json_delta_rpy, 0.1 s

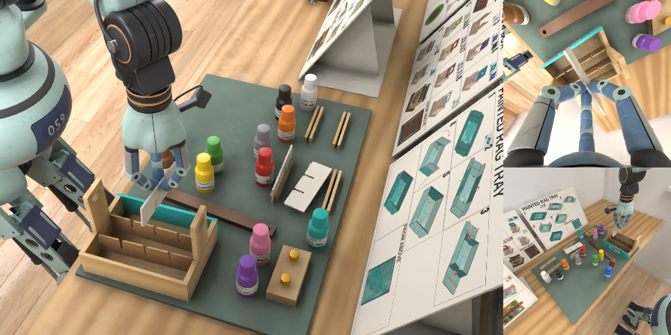R 397 -234 183, 1 -6 -100, 45 -89 6, 3, tips 0 -9 146, 9 6 146, -8 3 145. Base. Camera 676 -772 821, -17 68 -72, 97 26 2

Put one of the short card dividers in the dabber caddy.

{"arm": {"position": {"x": -6.4, "y": -5.2, "z": -19.0}, "rotation": {"roll": -0.4, "pitch": -0.1, "yaw": 0.0}, "grip": 0.00}}
